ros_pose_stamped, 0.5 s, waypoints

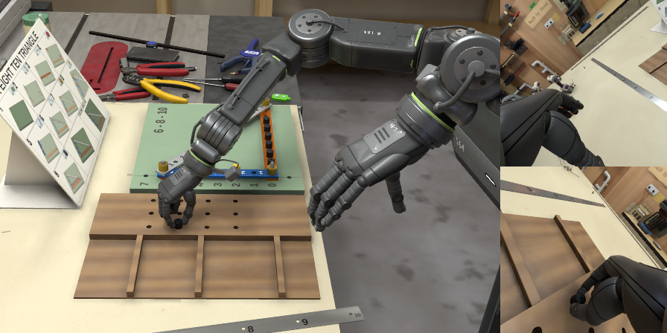R 648 -151 32, 0 0 -100, 96 28 0, 6, tips 13 25 104, 13 50 106, 5 37 62, -8 34 55, -18 33 50. L 471 320 393, 0 0 -100, -100 0 0, 81, tips 13 10 103, 18 -89 104, 3 -90 105, -11 -90 102, -24 -88 86. Base. Camera 710 879 829, -16 -82 -54, -98 17 3
right_pose: {position: {x: 0.6482, y: -0.1508, z: 0.0316}, orientation: {x: -0.598, y: -0.801, z: 0.001, w: 0.000}}
right_gripper: {position: 0.0060}
right_thumb: {thumb_x: 0.0126, thumb_y: 0.0249, thumb_z: 0.1044}
right_index: {index_x: 0.0130, index_y: 0.0504, index_z: 0.1056}
right_middle: {middle_x: 0.0051, middle_y: 0.0367, middle_z: 0.0615}
right_ring: {ring_x: -0.0080, ring_y: 0.0339, ring_z: 0.0547}
right_little: {little_x: -0.0180, little_y: 0.0331, little_z: 0.0497}
left_pose: {position: {x: 0.4712, y: 0.3196, z: 0.3931}, orientation: {x: 0.707, y: -0.707, z: 0.000, w: 0.002}}
left_gripper: {position: 0.0806}
left_thumb: {thumb_x: 0.0126, thumb_y: 0.0104, thumb_z: 0.1033}
left_index: {index_x: 0.0177, index_y: -0.0891, index_z: 0.1042}
left_middle: {middle_x: 0.0034, middle_y: -0.0895, middle_z: 0.1052}
left_ring: {ring_x: -0.0105, ring_y: -0.0901, ring_z: 0.1021}
left_little: {little_x: -0.0237, little_y: -0.0879, little_z: 0.0857}
base: {forward: 0.0000, left: 0.0000, turn_left: 0.000}

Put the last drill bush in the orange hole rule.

right_pose: {position: {x: 0.6355, y: -0.1704, z: 0.0775}, orientation: {x: -0.582, y: -0.813, z: 0.001, w: 0.000}}
right_gripper: {position: 0.0000}
right_thumb: {thumb_x: 0.0137, thumb_y: 0.0373, thumb_z: 0.1011}
right_index: {index_x: 0.0151, index_y: 0.0382, index_z: 0.1014}
right_middle: {middle_x: 0.0052, middle_y: 0.0368, middle_z: 0.0559}
right_ring: {ring_x: -0.0080, ring_y: 0.0336, ring_z: 0.0505}
right_little: {little_x: -0.0174, little_y: 0.0331, little_z: 0.0458}
left_pose: {position: {x: 0.4711, y: 0.3197, z: 0.3932}, orientation: {x: 0.707, y: -0.707, z: 0.000, w: 0.001}}
base: {forward: 0.0001, left: -0.0001, turn_left: 0.000}
